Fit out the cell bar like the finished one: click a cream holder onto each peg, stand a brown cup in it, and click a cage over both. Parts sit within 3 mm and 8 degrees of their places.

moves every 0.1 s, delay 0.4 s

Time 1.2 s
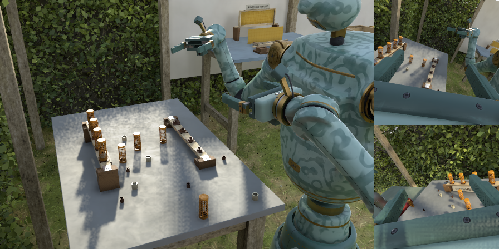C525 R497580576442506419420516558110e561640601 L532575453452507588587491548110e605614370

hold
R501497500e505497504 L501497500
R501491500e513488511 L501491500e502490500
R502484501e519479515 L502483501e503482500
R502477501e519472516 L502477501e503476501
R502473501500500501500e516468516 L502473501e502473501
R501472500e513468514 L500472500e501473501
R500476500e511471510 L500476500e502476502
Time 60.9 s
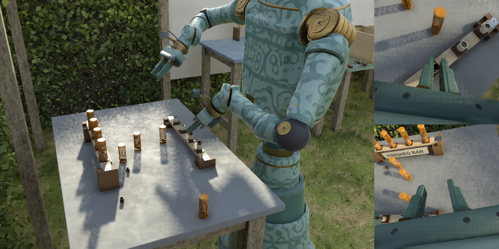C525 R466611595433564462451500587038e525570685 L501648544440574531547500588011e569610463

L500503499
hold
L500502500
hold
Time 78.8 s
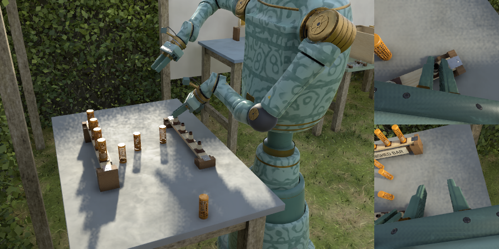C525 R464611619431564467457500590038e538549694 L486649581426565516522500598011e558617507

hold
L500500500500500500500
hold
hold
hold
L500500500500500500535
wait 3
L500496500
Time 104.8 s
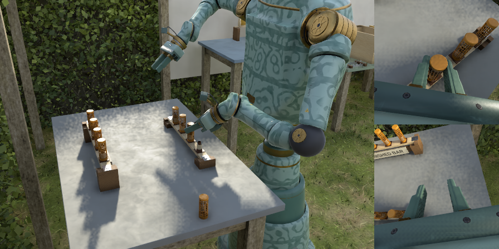C525 R465611619431564467457500590038e538549694 L500647544428558538547501588025e579614463

hold
hold
hold
L500500500500500500500
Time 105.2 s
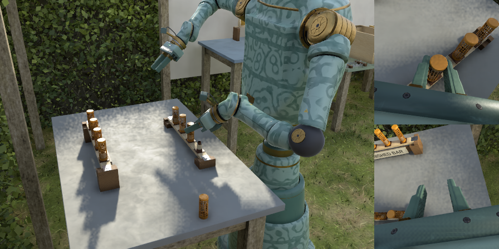C525 R464611619431564467457500590038e538549694 L500647544428559537547501588025e579614463

hold
hold
hold
hold
hold
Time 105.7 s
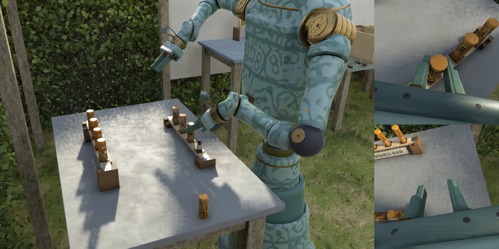C525 R464611619431564467457500590038e538549694 L500647544428559537547501588025e579614463

hold
hold
L500500500500500500521
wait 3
L500496500500500499500
L500484499500500498500
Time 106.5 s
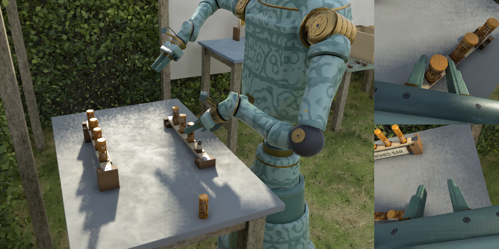C525 R464611619431564467457500590038e538549694 L500647544428559537547501588045e578614463

L500471497
L501465491500498499500
L502466483500495499500
L502470470500492499500
L502475459499489499500
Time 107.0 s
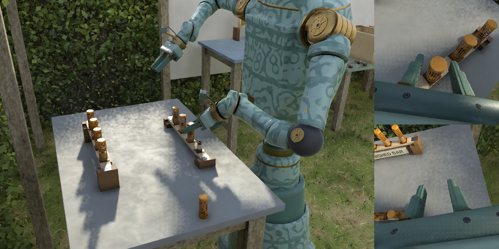C525 R464611619431564467457500590038e538549694 L500644544429560537547500589046e577613463

L503481451499487499500
L504486447500485499500e523486477
L504491444500485498500e526485477
L505496443500485498500e526482477
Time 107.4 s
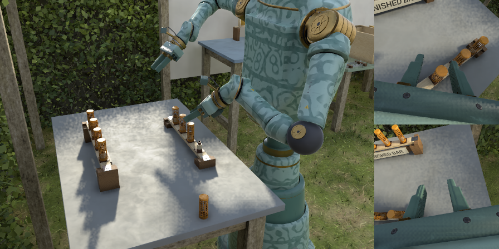C525 R464611619431564467457500590038e538549694 L500630537428561533541499591046e576609457

L505499443500484498500
L505501443500484498500
L505502442499484498500
L505505442499484498500
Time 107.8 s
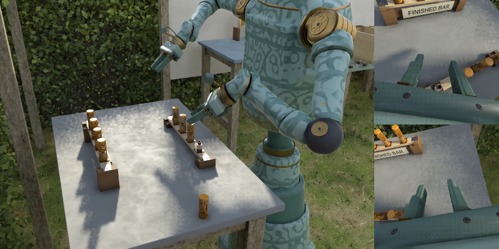C525 R464611619431564467457500590038e538549694 L502623515424563517521499598046e584602447

L505508443500485498500
L505509444500485499500
L506512445500485498500
L506515446499485498500
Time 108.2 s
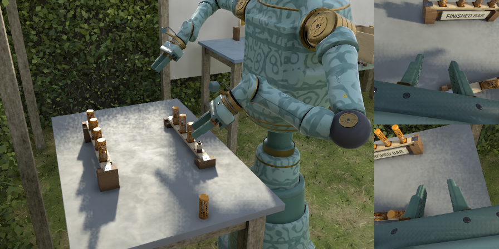C525 R464611619431564467457500590038e538549694 L503623490424565500499499600046e595593438

L505520449499486498500
L505522455500488499500
L504523468500491499500
L503522480499494499500
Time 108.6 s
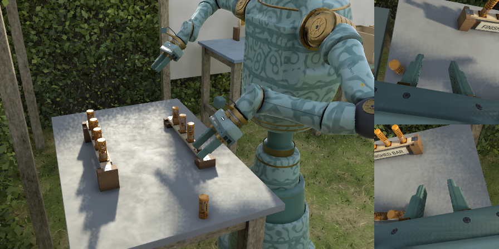C525 R464611619431564467457500590038e538549694 L505627467427567484477499597046e603583433

L502519491
L501515498500499500500
L500508500
L500502500
